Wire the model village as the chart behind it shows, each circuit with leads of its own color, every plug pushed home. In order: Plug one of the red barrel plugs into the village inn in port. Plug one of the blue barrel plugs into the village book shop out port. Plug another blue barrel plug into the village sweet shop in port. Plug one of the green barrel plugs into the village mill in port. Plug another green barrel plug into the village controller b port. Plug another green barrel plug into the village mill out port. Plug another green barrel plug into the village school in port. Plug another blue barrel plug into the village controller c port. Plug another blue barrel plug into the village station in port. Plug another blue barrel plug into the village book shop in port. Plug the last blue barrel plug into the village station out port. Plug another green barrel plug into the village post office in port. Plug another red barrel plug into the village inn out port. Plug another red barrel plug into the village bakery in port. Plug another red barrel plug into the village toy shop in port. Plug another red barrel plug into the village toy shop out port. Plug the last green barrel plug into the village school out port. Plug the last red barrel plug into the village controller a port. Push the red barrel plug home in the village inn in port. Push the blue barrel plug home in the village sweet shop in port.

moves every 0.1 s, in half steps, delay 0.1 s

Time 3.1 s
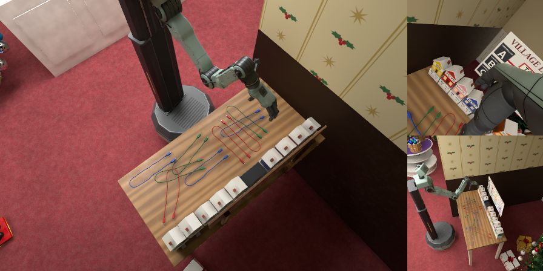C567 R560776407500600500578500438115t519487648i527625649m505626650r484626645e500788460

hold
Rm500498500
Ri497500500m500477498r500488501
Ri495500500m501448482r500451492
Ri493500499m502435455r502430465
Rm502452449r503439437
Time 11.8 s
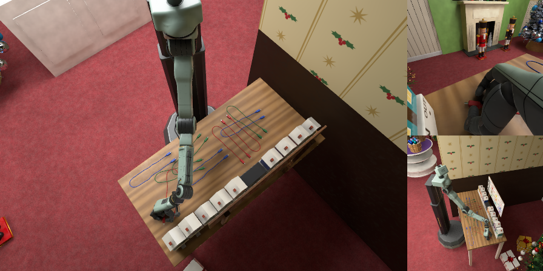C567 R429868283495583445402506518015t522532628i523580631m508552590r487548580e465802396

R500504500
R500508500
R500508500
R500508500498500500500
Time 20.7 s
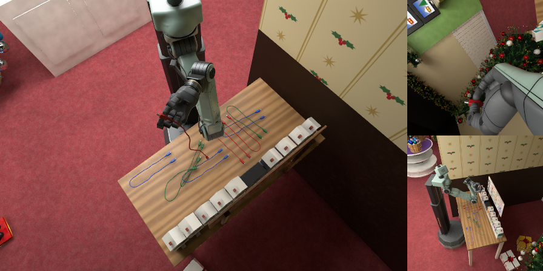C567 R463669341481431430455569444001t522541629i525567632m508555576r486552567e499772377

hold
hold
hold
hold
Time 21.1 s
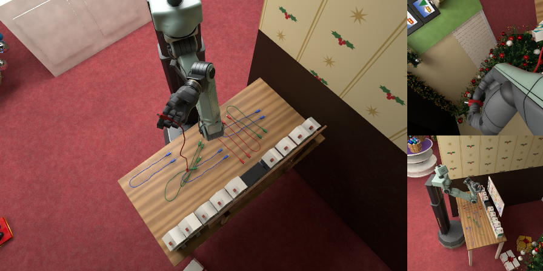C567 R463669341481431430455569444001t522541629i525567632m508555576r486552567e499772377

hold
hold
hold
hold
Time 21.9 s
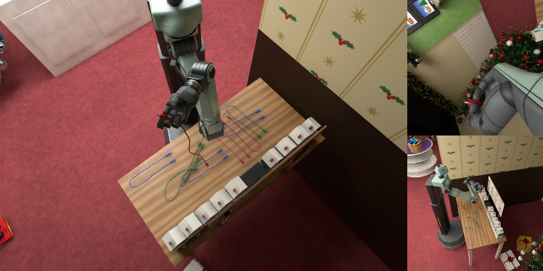C567 R463669341481431430455569444001t522541629i525567632m508555576r486552567e499772377

B466499524
R500494516 B460499528
B461499526
B470499520
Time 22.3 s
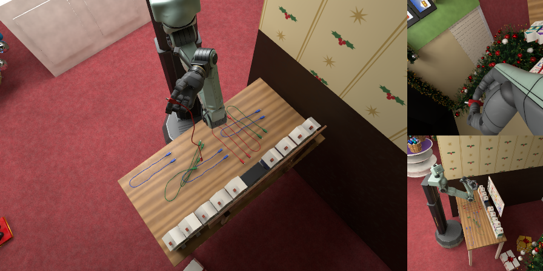C567 R469669358486431430459569440001t522541629i525567632m508555576r486552567e502772393

B486500510
R500504484
hold
R501502496
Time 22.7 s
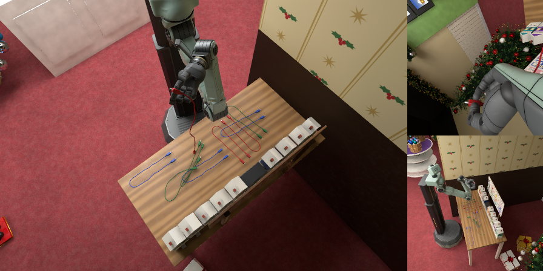C567 R472670361488431429461569440001t522541629i525567632m508555576r486552567e504772402

hold
hold
hold
hold
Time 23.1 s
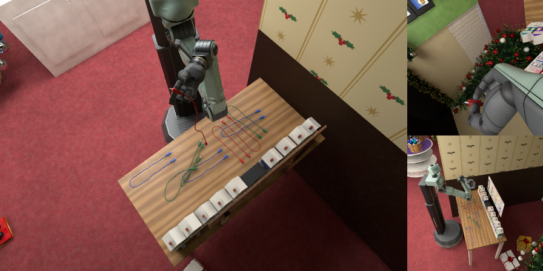C567 R471669363488431429461569439001t522541629i525567632m508555576r486552567e504772402

hold
hold
R513502511
R531508517
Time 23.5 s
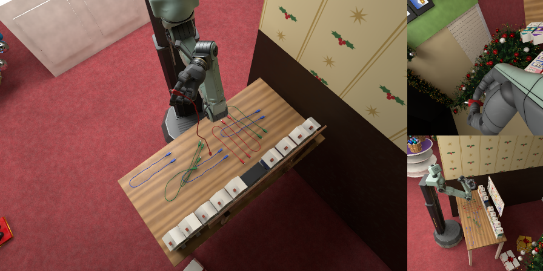C567 R472669362488431429461569439001t522541629i525567632m508555576r486552567e504772402

R558514527500498500500
R579520541
R591524553502496500500
R592524560501494498500t502512495i502488493
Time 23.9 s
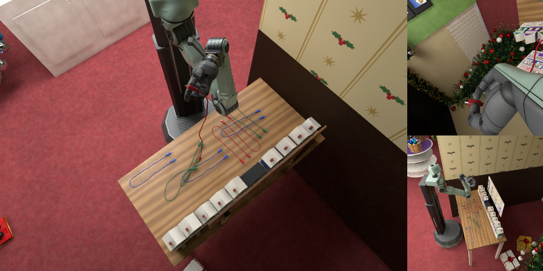C567 R486673369489431428461569439001t522541629i525567632m508555576r486552567e517775412

R589526563500492498500t502514494i502486492
R589526563501490498500t502516492i503484490
R587526566503488497500t503518491i504482489
R589526572502486500500t503519490i504481488
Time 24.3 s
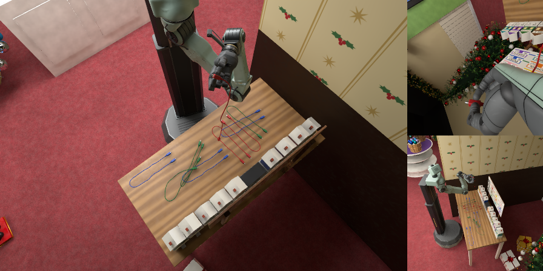C567 R506679383493433426467571438001t522541629i525567632m508555576r486552567e533781434

R588526576502484500500
R584528577503482497500
R580526580505478497500
R579526582506476499500
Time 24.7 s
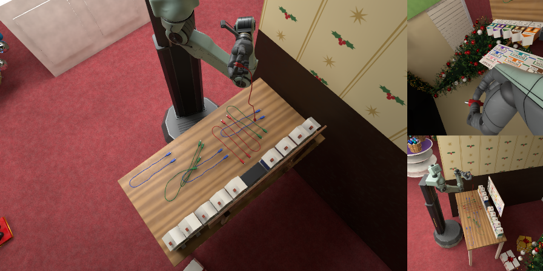C567 R526686400502435424476573436001t522541629i525567632m508555576r486552567e541786458

R576526585506474499500
R574526585506472499500
R572526588508470498500
R568526589508470500500
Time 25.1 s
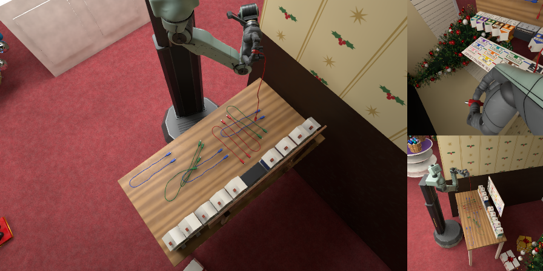C567 R543692420517439423490577437001t522541629i525567632m508555576r486552567e542789481

R565526592508466500500
R563526592508464500500
R561526592509462502500
R559526595509462502500
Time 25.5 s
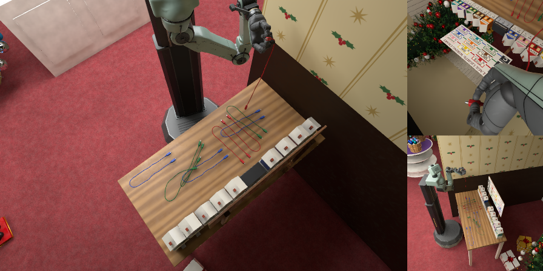C567 R560698443540444427507581442001t522541629i525567632m508555576r486552567e537792504

R554530588509462504500
R549538579508464508500
R545556551504472518500
R542576521502478524500
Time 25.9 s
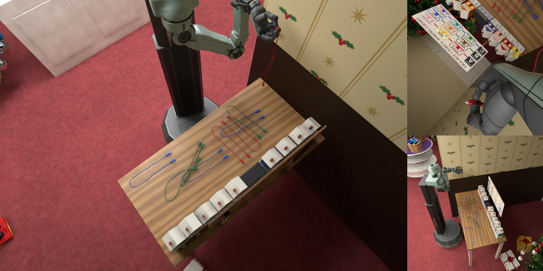C567 R571706459558450436516585449001t522541629i525567632m508555576r486552567e532794512

R540592495499482529500
R538604479497486531500
R537608475498484533500
R535606475500480535500
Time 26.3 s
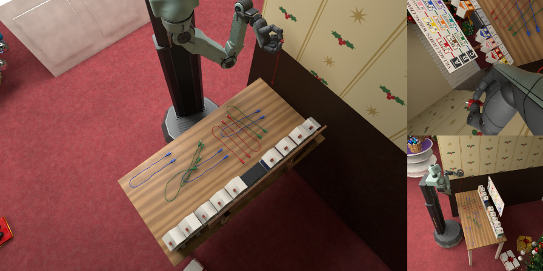C567 R580728458575464444503586449001t522541629i525567632m508555576r486552567e522805504

R533606474502478534500
R530608472504474534500
R526608471506476534500
R522608472508480533500
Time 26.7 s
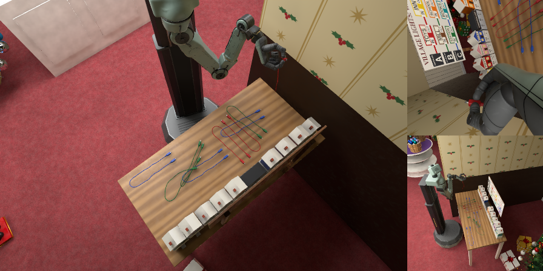C567 R589755453591488460489586450001t522541629i525567632m508555576r486552567e507816490

R525608476508488535500
R530606479507498539500
R536604479504506542500
R542604480502510543500
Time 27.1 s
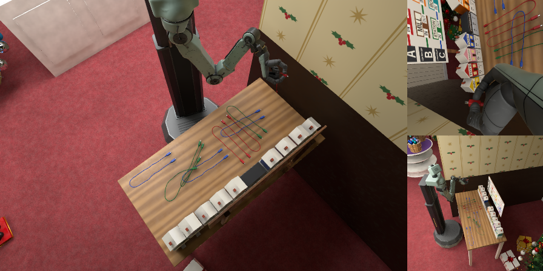C567 R594777448592512463470583453001t522541629i525567632m508555576r486552567e503818485

R542604480502512543500
R542602480502510543500
R543598482501508541500
R541596482501506539500
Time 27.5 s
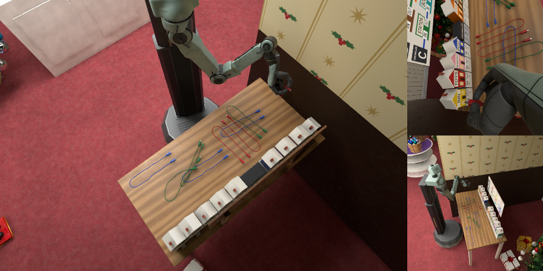C567 R604802444580540456442569457001t522541629i525567632m508555576r486552567e509816484

R539590483503502538500
R539586483506500535500
R537586481510498533500
R534588480513496530500
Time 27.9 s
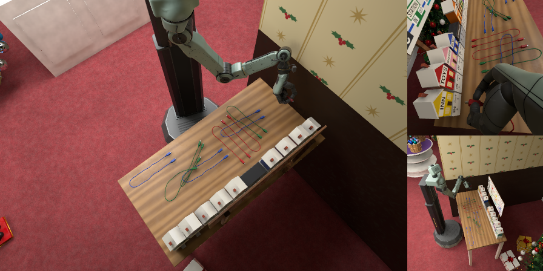C567 R612823439565562456424551460001t522541629i525567632m508555576r486552567e518810482

R534590480515492527500
R532592478513490520500
R529594477513488511500
R527584475509488504500
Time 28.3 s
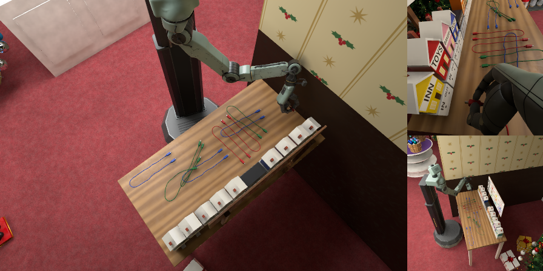C567 R619845435554577465418540460001t522541629i525567632m508555576r486552567e527804478

R525568474506488499500
R521550475
R521534475
R518520479501498498500
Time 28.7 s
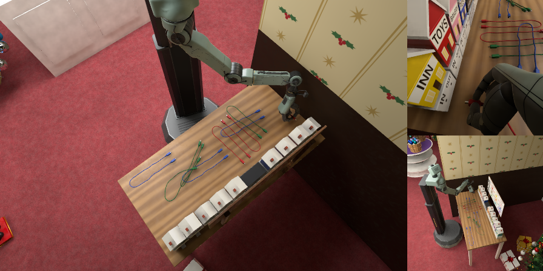C567 R624859429555578472420541456001t522541629i525567632m508555576r486552567e530801475

R509512488502498500500
R505504495t503518491i504482489
Rt502514494i502486492m500500499r500500499
Rt502510496i502490494
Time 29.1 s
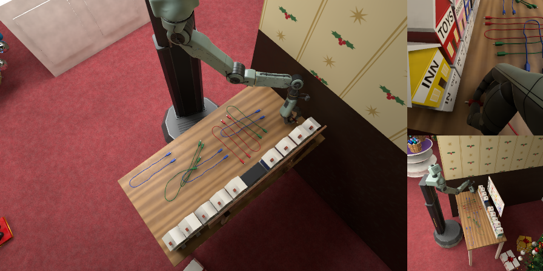C567 R626862427556578473420541456001t521541629i524567632m508555576r486552567e533798473

hold
hold
R500500500r500500501
hold
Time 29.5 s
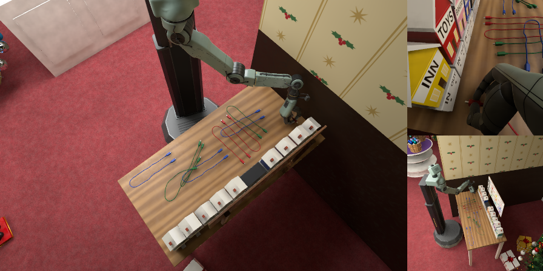C567 R626862427556578473420541456001t522541629i524567632m508555575r486552567e533799473

R506500490
R512502481
R515502478500498500500
R515500478
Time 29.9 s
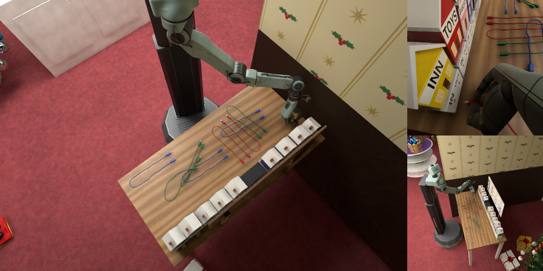C567 R628862424556578473420541456001t522541629i524567632m508555575r486552567e535797472

R512498483
R509498488
R508500490
R508498490
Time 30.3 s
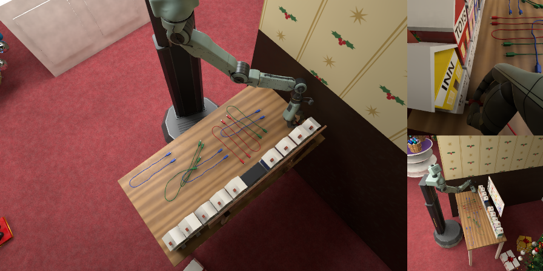C567 R631862421556578473421541455001t522541629i524567632m508555575r486552567e538793469

R506498490
R506500490
Rt502512495i503489494m500500501
Rt502513494i503487492
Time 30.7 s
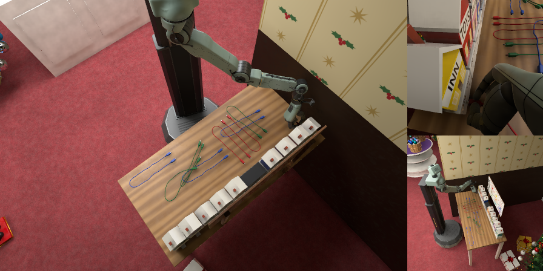C567 R632862420556578473421541455001t521541629i524567632m508555575r486552567e540790468

Rt503515493i503485491
Rt503516492i501484490
Rt504518491i502482489
Rt505519490i504481488
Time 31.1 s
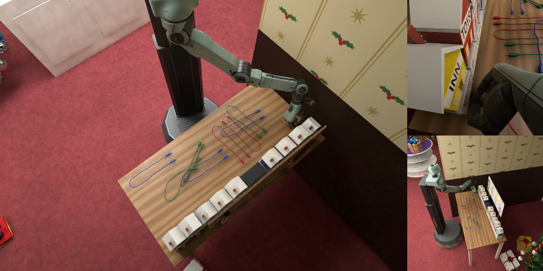C567 R632862419556578473421541455001t520541629i524567632m508555576r486552567e540790468

hold
R504500493
R506500490
R509500488
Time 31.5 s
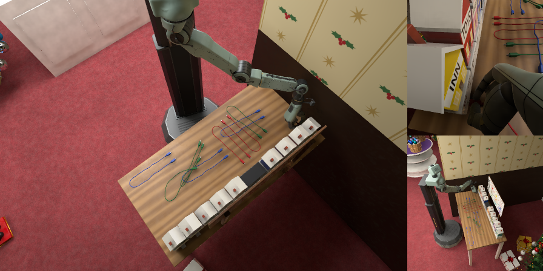C567 R632862419556578473421541455001t520541629i525567632m508555576r486552567e541790468

R511500485
R512500483
R514500482502500500500
R511500485
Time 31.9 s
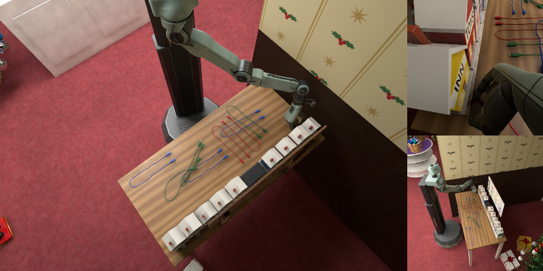C567 R633862418556578473421541455001t519541628i525567632m508555576r486552567e542788467

hold
hold
hold
hold
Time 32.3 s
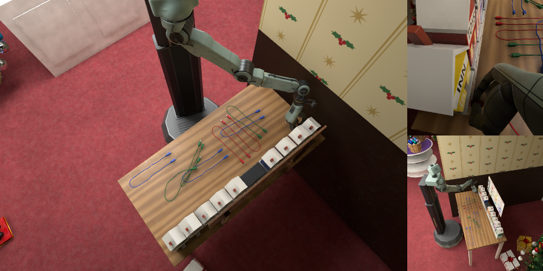C567 R633861417556579474421541456000t518541628i525567632m508555576r486552567e543786467

hold
hold
hold
hold
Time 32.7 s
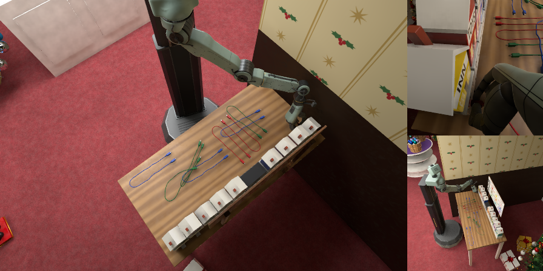C567 R633861417556579474421541456000t518541628i525567632m508555576r486552567e543786467

hold
hold
hold
hold
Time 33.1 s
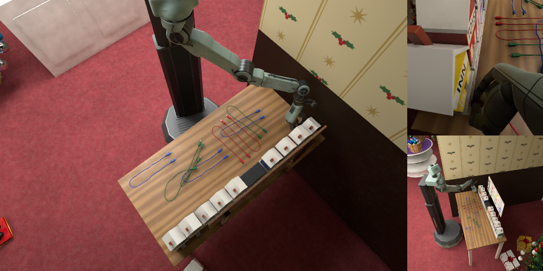C567 R633861417556579474421541456000t518541628i525567632m508555576r486552567e543786467

hold
hold
hold
hold
R501502496t504511496i502489494
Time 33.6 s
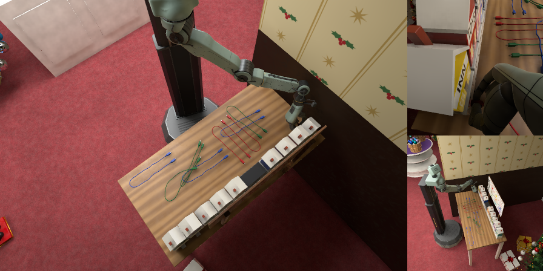C567 R633861417556579474421541456000t518541628i525567632m508555576r486552567e543786467

R497502503t500501500i500499500
R497502503t500499500i500501500
R497502503
R495496503t500499500i500502500
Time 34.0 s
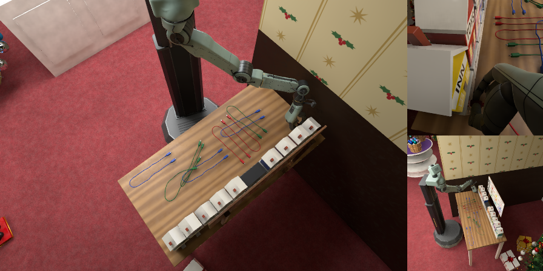C567 R633861418556578473421542456003t518540629i525568632m508555576r486552567e542789467

R491488504
R483476508t499495501i499505500
R476466510500500498500t502493501i499509499m500499506r500498505
R468468512498500492500t503495500m500498509r501497508
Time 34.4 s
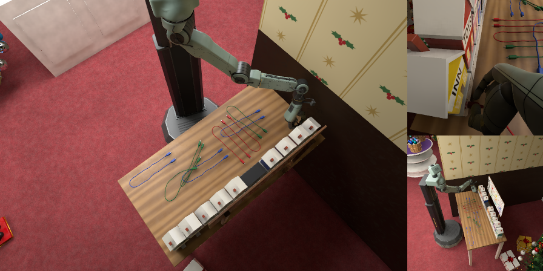C567 R630858419556579474421542456007t518537629i525571632m508555576r486552568e536795469

R463472511497500488500t503499499i499504499m500498509r501497508
R465478508497500488500t502502499m500500507r500499506
R468484505497500488500m500500505r500500504
R478490503498500490500t501501500r500500503
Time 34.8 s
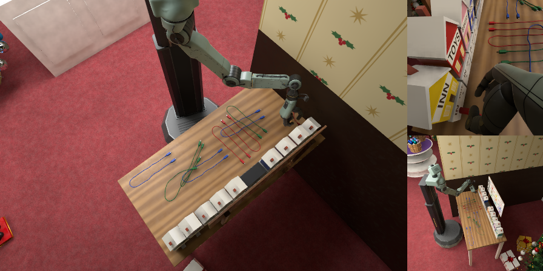C567 R624852421561574473424547455012t521534629i524577631m508552586r487549576e527804471

R490496502m500500502
hold
Rr500500501
hold
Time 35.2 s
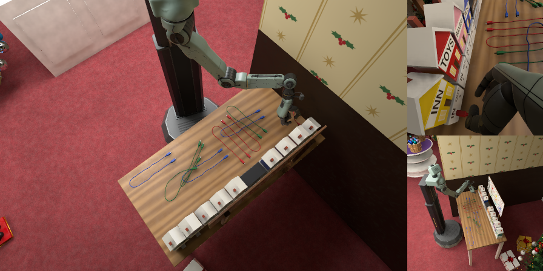C567 R621850422565571472426549454011t522535629i523577631m508553589r487549579e522807472

R500496500
R500488500e502488500
R500476500e500474500
R500464500e500462500
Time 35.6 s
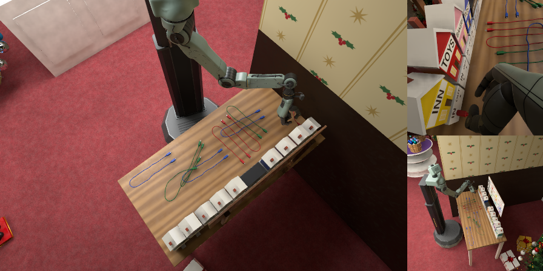C567 R621849422564571472426549454011t522536628i523577631m508553589r487549580e522806472

R498456500e500458500
R500446498e502456500
R500450498e502458500
R500458500e500460500
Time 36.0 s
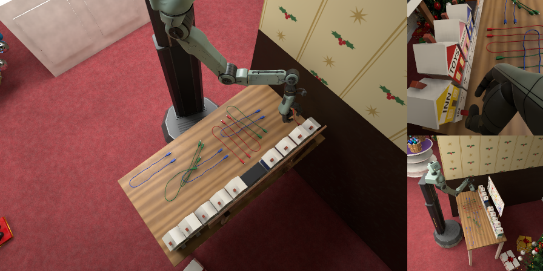C567 R621839422565571472426549454011t522536628i523577631m508553589r487549580e522797472

R500462500e500460502
R500460500e500460500
R500460500e500460500
R500460500e500460500
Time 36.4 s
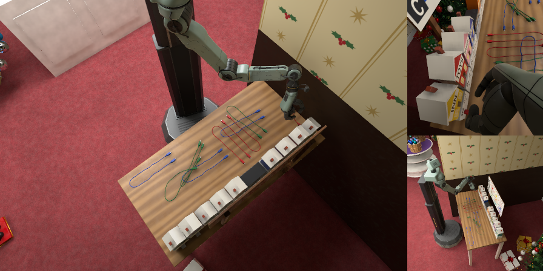C567 R621830422565571472426549454011t522536628i523577631m508553589r487549580e523788472

R500460500e500460500
R500462500e500460500
R498462500e500460500
R498460500e500460500
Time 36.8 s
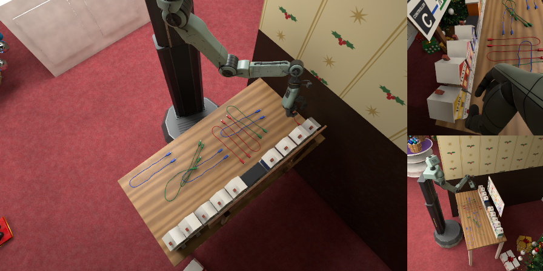C567 R621821422565571472426549454011t522536628i523577631m508553589r487549580e523779472

R500460500e500460500
R500464500e500460500
R500472500e500460500
R500484500e500474500
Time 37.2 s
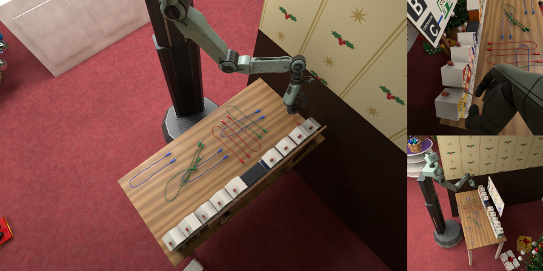C567 R621813422565571472426549454011t522536628i523577631m508553589r487549580e522770472

hold
hold
hold
hold
